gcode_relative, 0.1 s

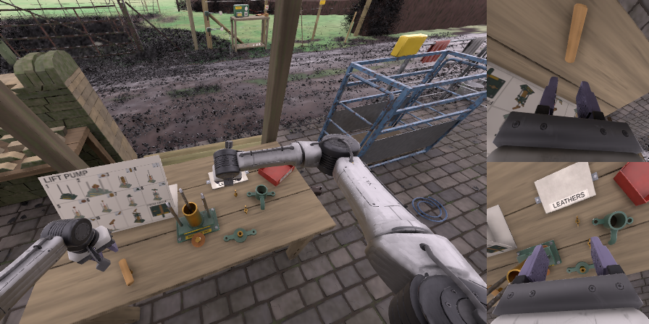R 564 -277 989, 35 -23 -91, -54 -84 1, 71. L 657 187 884, 0 0 -100, -2 100 0, 34. Base. Camera 219 -53 1521, 50 -45 -74, -66 -75 0

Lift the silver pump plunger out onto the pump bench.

T1 G91 G1 X7.1 Y20.1 Z17.1 A1.1 B1.6 C1.1 S70.8
